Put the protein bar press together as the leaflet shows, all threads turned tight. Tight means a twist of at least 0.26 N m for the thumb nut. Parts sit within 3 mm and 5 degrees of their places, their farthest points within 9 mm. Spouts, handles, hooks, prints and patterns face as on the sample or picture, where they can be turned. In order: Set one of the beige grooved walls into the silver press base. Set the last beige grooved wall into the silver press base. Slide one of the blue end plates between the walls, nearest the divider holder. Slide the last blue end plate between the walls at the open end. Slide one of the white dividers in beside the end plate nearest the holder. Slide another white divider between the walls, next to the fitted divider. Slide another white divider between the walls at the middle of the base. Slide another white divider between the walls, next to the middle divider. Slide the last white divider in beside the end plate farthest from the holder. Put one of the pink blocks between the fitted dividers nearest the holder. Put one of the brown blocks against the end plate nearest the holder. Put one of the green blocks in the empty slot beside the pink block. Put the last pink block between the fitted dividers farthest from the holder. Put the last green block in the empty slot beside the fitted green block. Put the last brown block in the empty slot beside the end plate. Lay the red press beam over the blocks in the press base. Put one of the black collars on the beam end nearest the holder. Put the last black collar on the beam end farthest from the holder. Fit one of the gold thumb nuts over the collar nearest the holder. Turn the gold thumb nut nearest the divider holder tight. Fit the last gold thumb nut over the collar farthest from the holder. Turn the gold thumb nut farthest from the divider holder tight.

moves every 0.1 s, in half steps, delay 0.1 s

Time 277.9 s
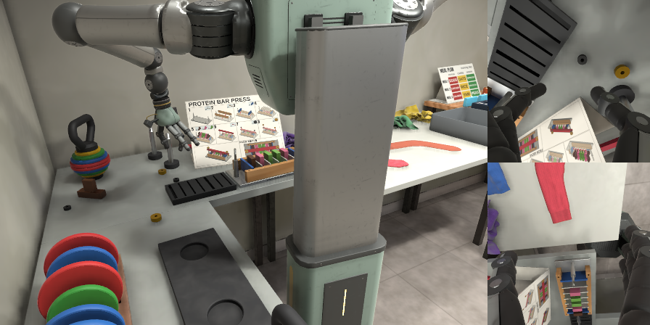C523 R609571580500600500538500408126t500425645i523574647m500574647r477574647e659476530 L430598525510599502418507556054t500537644i523397629m500464646r477398629e400494460

L393506470502484498500
L391506470502484500500
L393506470502484500500
L393508468502484500500
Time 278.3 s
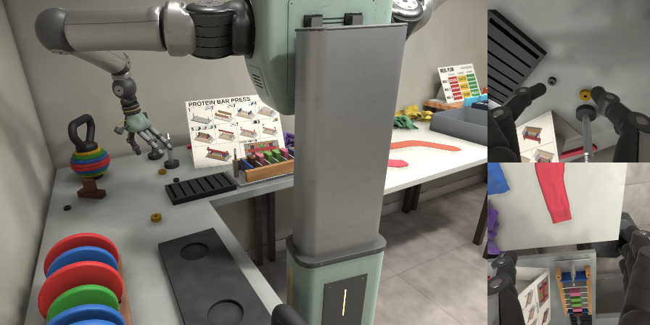C523 R609571580500600500538500408126t500425645i523574647m500574647r477574647e659476530 L407600518511599505411507546054t500537644i523397629m500464646r477398629e398498447

L393508468502484500500
L393508470502484500500
L393508470502484500500
L397508471502486500500
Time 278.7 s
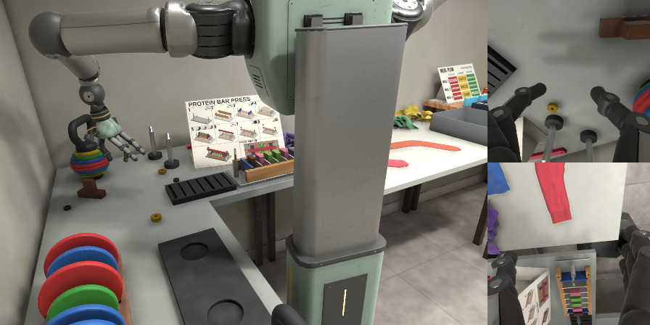C523 R609571580500600500538500408126t500425645i523574647m500574647r477574647e659476530 L383602511511599507407508535054t500537644i523397629m500464646r477398629e397500442

L401510472502486502500
L415512474502488502500
L448516482502492502500
L479518493
